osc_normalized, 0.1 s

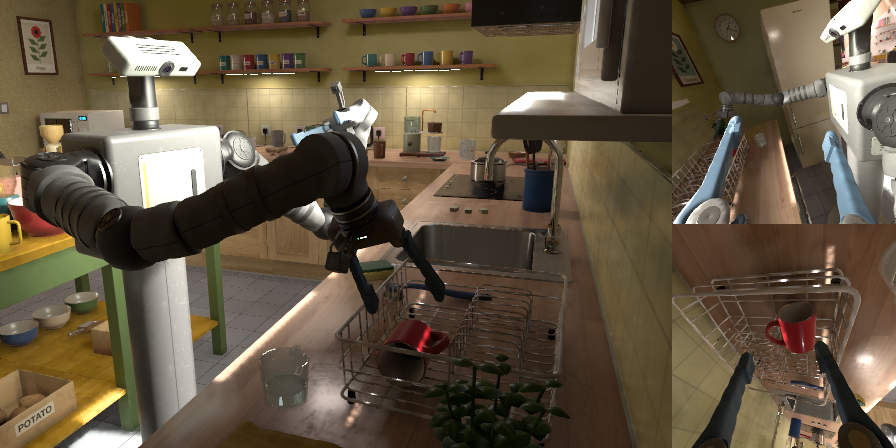R 739 -102 173, 20 47 -86, -93 -19 -32, 95. L 278 310 379, 10 -99 -7, -91 -6 -41, 124. Camera 1104 -815 492, -55 80 -25, 83 56 -1

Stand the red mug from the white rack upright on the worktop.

[-0.006, 0.002, -0.014, -0.011, 0.004, 0.000, -0.53, 0.000, 0.000, 0.000, 0.000, 0.000, 0.000, -1.00]
